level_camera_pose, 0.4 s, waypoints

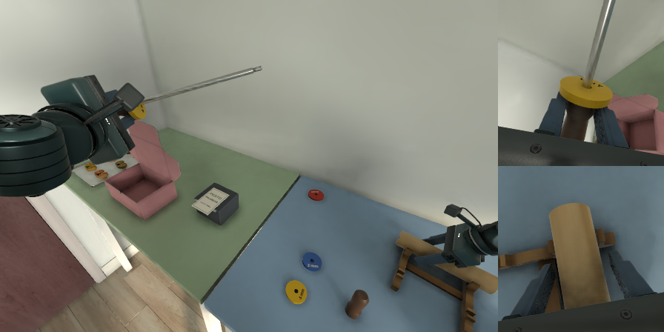R 512 547 356, -37 86 35, 68 0 73, 68. L -226 123 372, -7 10 99, 25 97 -8, 31. Base. Head -6 34. Camera 586, 0 57 82, 100 0 0
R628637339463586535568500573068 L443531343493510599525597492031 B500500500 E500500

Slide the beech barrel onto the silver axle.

R628637339463586535568500573037 L443531343493510599525596492000
